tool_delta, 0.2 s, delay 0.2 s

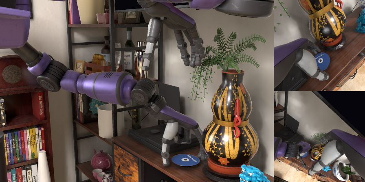R 117 147 1176, 0 100 0, 84 0 54, 168, tips 26 -18 216, 37 182 218, 7 183 219, -22 184 213, -49 181 180. L 194 564 1260, 6 99 -13, -95 2 -30, 139, tips 26 1 218, 41 -165 219, 11 -165 219, -17 -70 115, -38 -68 105. Camera 594, 0 21 98, 100 1 0

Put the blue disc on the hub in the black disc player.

R500500500 L501500502500500500501t500500500i500500501m500500500r500500500l500500500
